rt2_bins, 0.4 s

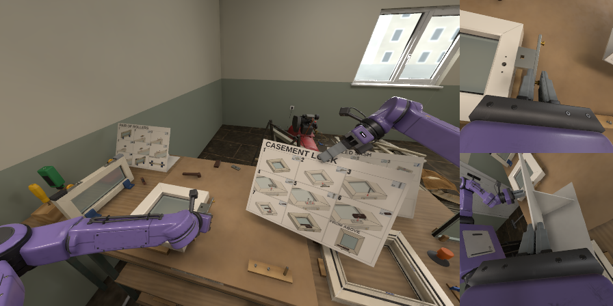R 564 -294 1244, -2 73 -69, 74 -45 -49, 7. L 515 108 988, 68 -15 -72, -21 -98 0, 15. Base. Head 2 32. Camera 140 2 1522, 85 2 -53, 3 -100 0

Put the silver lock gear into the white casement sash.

0 128 128 128 128 128 128 255 127 129 116 128 129 130 254 128 128 128 128 128
